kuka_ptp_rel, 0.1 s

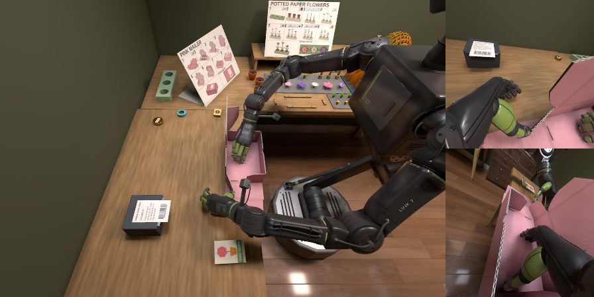R joints 59 32 -77 87 77 -47 -21, 498 -42 794, 2 3 -100, 36 93 3, 96, tips 16 -14 122, 21 106 124, 1 107 125, -12 107 122, -27 102 104. L joints 37 28 -24 65 76 -53 14, 616 176 828, -4 -75 -66, -100 0 7, 75, tips 8 1 123, 21 -89 125, 4 -89 125, -13 -90 122, -28 -90 109. Torso joints 405. Base. Camera 620 547 1533, -2 -63 -77, -100 1 2

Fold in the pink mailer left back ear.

R: PTP_REL {A1 0.01, A2 -0.01, A3 -0.02, A4 0.04, A5 -0.05, A6 0.00, A7 0.07}
R: GRIP(91.5)
R: SET_thumb({thumb_x -0.6, thumb_y 1.1, thumb_z -0.2})
L: PTP_REL {A1 -2.40, A2 -0.72, A3 1.12, A4 1.68, A5 2.00, A6 0.99, A7 -0.58}
L: GRIP(60.4)
L: SET_thumb({thumb_x 1.2, thumb_y -1.1, thumb_z -0.2})
SET_base({forward -0.1, left 0.0, turn_left -0.07})
